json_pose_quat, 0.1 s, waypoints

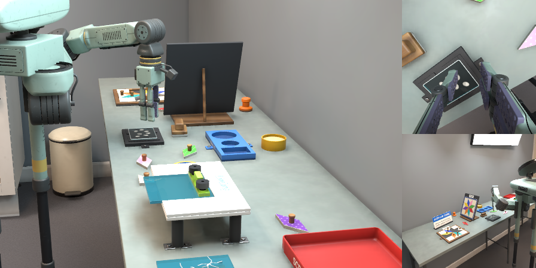R 437 227 102, 0 0 -100, -18 -98 0, 34. Base. Camera 1021 -1434 589, -24 92 -30, 97 25 1
{"arm": {"position": [0.437, 0.227, 0.102], "rotation": [0.001, 0.996, -0.089, -0.001], "gripper": 0.034}, "base": [0.000, 0.000, 0.000]}

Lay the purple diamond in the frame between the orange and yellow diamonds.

{"arm": {"position": [0.436, 0.228, 0.102], "rotation": [0.003, 0.996, -0.084, 0.002]}, "base": [0.043, -0.055, -0.150]}
